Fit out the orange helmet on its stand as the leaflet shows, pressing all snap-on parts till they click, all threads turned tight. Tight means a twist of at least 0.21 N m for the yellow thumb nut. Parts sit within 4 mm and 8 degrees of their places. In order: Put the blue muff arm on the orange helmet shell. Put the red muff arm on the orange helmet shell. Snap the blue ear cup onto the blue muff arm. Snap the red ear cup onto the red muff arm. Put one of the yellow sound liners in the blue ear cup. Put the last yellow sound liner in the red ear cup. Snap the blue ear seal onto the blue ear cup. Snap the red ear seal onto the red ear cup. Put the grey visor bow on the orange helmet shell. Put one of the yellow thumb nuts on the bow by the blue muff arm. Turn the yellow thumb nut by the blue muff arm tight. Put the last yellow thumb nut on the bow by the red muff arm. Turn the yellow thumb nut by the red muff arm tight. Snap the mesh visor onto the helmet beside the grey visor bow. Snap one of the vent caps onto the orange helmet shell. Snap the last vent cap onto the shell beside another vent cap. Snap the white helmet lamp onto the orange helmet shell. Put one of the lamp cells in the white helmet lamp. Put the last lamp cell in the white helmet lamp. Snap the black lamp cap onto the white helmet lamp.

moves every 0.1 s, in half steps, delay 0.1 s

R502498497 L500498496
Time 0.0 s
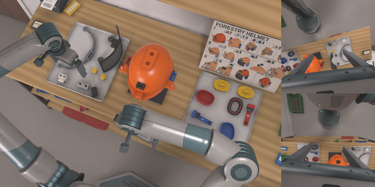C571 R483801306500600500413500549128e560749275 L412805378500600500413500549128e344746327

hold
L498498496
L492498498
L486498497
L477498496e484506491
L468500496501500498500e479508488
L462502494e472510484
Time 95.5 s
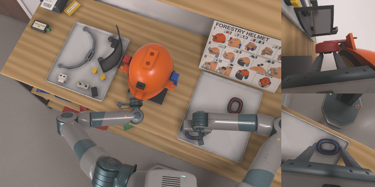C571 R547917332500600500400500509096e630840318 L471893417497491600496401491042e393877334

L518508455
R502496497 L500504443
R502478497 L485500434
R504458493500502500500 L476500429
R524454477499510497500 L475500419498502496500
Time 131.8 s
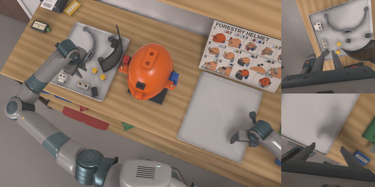C571 R598898320500600500600500494111e645827253 L399878404500600500549500587031e341835345

B504566500
B504563500
B504558500
B504550500
B503541501
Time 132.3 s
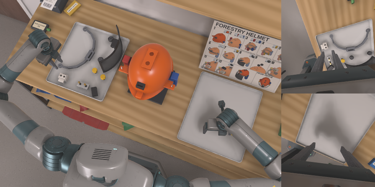C571 R567898332500600500600500494111e616827264 L368878416500600500549500587031e311835357

B502530500
B501518500
hold
hold
hold
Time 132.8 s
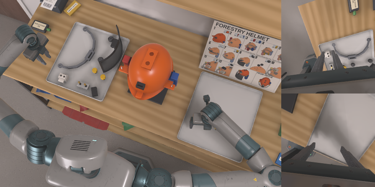C571 R556898336500600500600500494111e608827267 L358878420500600500549500587031e303835361

hold
hold
hold
hold
hold
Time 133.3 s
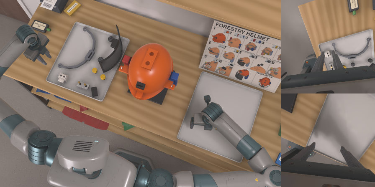C571 R557898336500600500600500494111e608827268 L358878420500600500549500587031e303835360

L535518511500498491540e513504514
L571538529500498484540e529518530
L608560545499496474526
L631568558500496472500
L638570564501496482500
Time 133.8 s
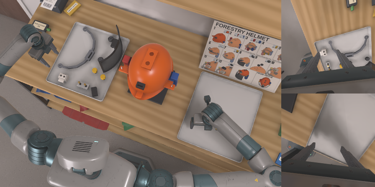C571 R557898336500600500600500494111e608827268 L369884425508600500547496588071e309840366

L638568569501498498500
L635560570501502514500
L627552567502504524500e648522600
L613538559502504524500e635504586
L594528549504502518500e612498566
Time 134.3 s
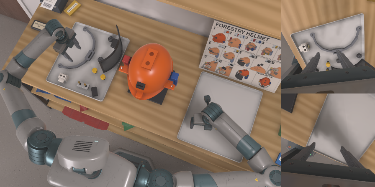C571 R557898336500600500600500494111e608827268 L395897438506600499547498588072e333848383

L560516532
L532508516
hold
hold
hold
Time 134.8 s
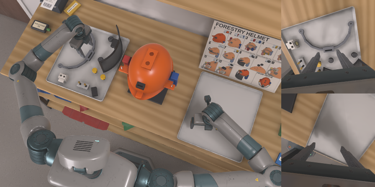C571 R557898336500600500600500494111e608827267 L404900444500600500548500588072e342849388

hold
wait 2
Le497482505
Le491462508
Le487448511
Le487442511
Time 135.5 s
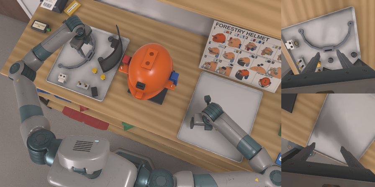C571 R557898336500600500600500494111e608827267 L405900444500600500548500588072e340844389

Le488444509
Le491440511
Le492442509
Le495446509
hold
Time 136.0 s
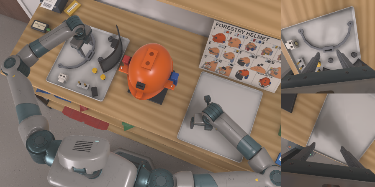C571 R557898336500600500600500494111e608827268 L405900444500600500548500588072e338833391

hold
hold
hold
hold
L500532500e508510502
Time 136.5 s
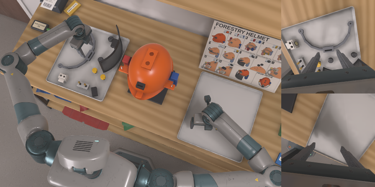C571 R557898336500600500600500494111e608827268 L405900444500600500548500588072e338831391

L501566498502502501500e511524501
L501586498
L499584497
L498558499
L499534497
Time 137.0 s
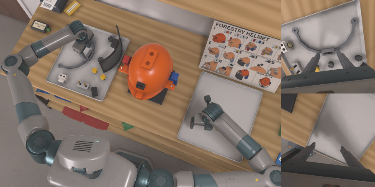C571 R557898336500600500600500494111e608827267 L405913444500600500549500587072e339836391

hold
hold
L498500499
L498500499500500500481
hold
hold
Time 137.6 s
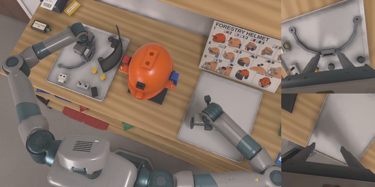C571 R557898336500600500600500494111e608827267 L405915444500600500549500587059e339837391

hold
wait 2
L498476499500500500490
L499452497
L506416490501506498500
L516392477501514498500
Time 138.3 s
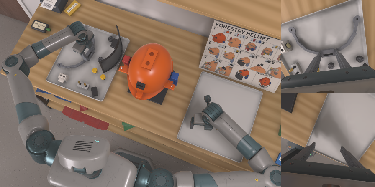C571 R557898336500600500600500494111e608827268 L405910444500600500549500587059e338834391

L528370458500524496500
L539356444500532496500e496438507
L549350429498536495500
L555348419498538495500
L560352410499540493500
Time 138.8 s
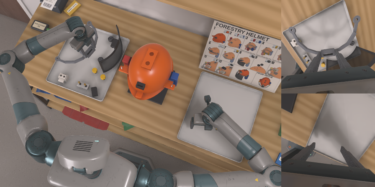C571 R557898336500600500600500494111e608827267 L413883434503600501565497576059e337823391

L561356404499542493500
L564362398499542493500
L565366392499544493500e532442516
L569374385499546493500e539438517
L572380377501548494500
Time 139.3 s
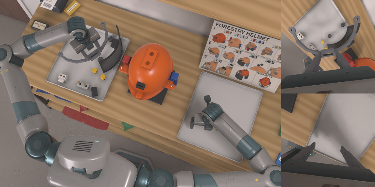C571 R557898336500600500600500494111e608827268 L426857415508600500584493554059e341812394

L576392370503550495500e558428519
L578402365503554495500e566416517
L583416361504558498500e581416518
L590430358504562500500
L600452359505566503500
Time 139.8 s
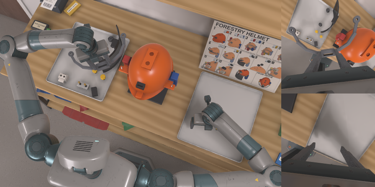C571 R557898336500600500600500494111e608827268 L441839390510599500597490521059e354797398

L611476365505570507500
L621512383504572509500
L628544404503572511500e686506516
L623580432503562511500e671534510
L609604454501550510500e647556505
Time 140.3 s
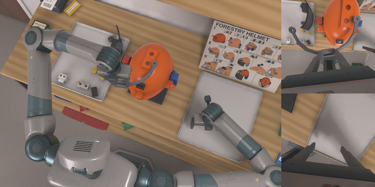C571 R557898336500600500600500494111e608827268 L465841369503600500597497475059e387793402

L579614474501532507500
L549610486
L524580495502506501500
hold
hold
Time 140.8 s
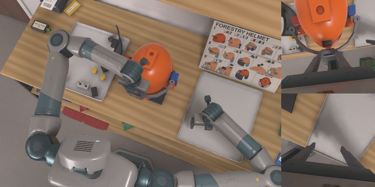C571 R557898336500600500600500494111e608827268 L476860366499600500592501461059e401804403

hold
hold
hold
L497508494
L497516489500498500500
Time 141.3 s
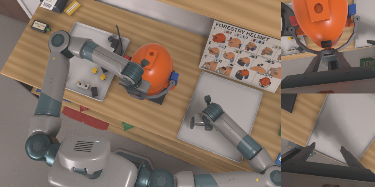C571 R557898336500600500600500494111e608827268 L476861366499600500592501461059e401805403

L497516489
L498512492
hold
hold
hold
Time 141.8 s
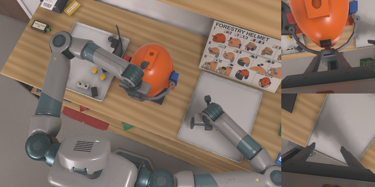C571 R557898336500600500600500494111e608827268 L476863365499600500593501462059e402806403

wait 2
L497502498
L497504498
L497510498
L497512498
L497514498
